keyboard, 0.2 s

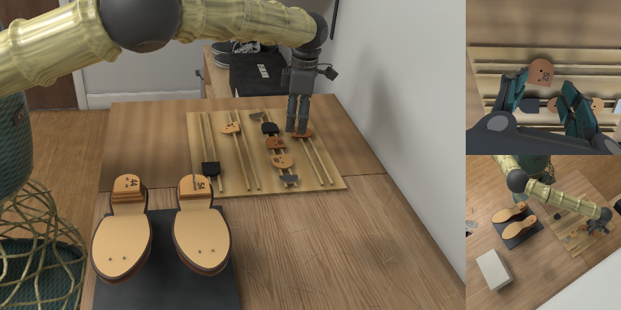R 179 592 1002, -1 100 -1, -13 -1 -99, 62. Base. Camera 655, 2 58 82, 100 -3 0

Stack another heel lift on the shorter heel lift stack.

> d4 f2 w7 q3
